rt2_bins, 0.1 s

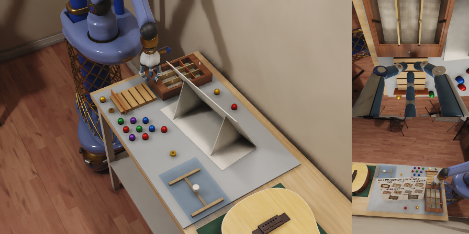R 441 48 104, 0 -1 -100, 85 -53 0, 17, tips 0 -16 146, 15 9 147, -14 9 147. Base. Camera 1756 -648 1441, -57 36 -73, 53 85 0

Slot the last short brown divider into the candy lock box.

0 128 110 128 129 128 130 225 128 128 128 128 128 128 128 128 128 128 128 128
